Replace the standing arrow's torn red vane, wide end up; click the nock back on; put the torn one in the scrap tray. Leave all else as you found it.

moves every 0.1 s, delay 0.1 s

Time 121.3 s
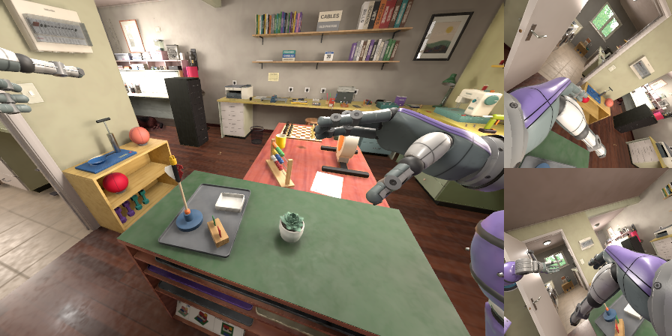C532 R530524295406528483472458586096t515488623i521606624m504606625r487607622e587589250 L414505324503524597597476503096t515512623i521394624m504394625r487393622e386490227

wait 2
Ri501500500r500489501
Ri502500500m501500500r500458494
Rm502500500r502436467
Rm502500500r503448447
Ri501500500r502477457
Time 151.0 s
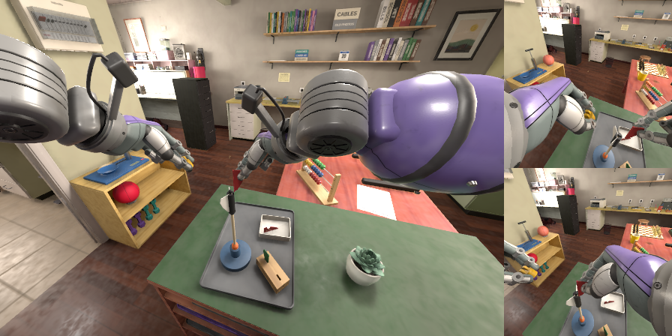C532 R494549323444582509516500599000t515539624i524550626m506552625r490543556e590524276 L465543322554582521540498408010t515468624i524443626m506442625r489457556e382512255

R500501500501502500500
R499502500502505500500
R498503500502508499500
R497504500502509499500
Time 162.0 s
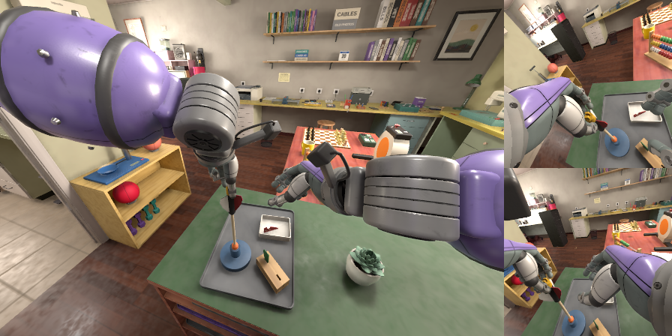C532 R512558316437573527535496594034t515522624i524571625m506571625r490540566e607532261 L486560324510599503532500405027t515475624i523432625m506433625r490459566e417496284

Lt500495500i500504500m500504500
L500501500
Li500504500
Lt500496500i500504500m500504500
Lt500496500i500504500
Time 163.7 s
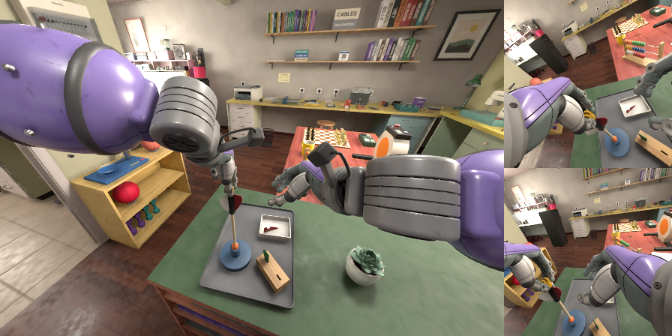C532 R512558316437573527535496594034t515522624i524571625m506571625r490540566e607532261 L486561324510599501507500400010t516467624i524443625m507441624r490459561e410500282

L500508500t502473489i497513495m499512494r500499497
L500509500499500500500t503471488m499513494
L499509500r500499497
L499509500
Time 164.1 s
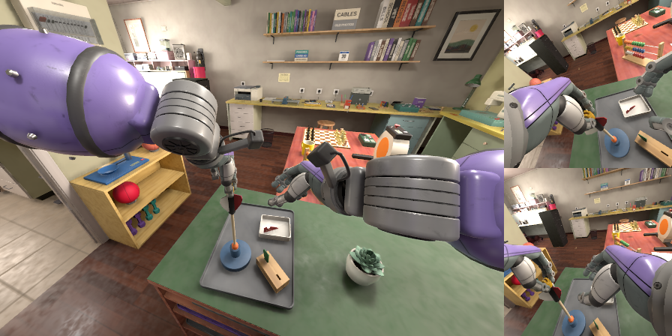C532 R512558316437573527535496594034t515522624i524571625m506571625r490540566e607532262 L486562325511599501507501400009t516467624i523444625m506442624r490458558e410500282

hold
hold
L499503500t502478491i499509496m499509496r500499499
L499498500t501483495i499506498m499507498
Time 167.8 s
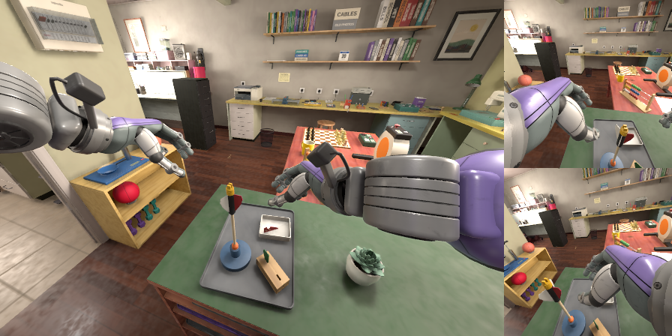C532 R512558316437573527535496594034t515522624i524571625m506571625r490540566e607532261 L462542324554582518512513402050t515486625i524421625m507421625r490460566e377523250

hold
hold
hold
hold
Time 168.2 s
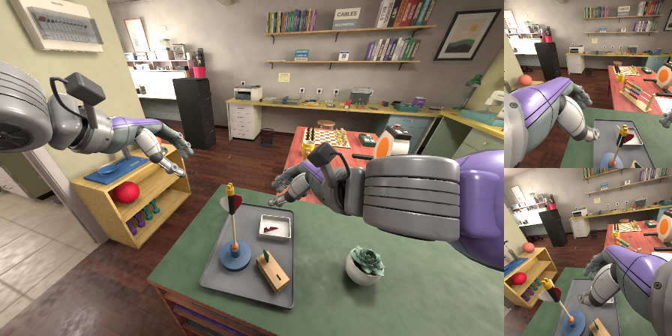C532 R512558316437573527535496594034t515522624i524571625m506571625r490540566e607532261 L462542324554582518512513402050t515486625i524421625m507421625r490460566e377523250

done
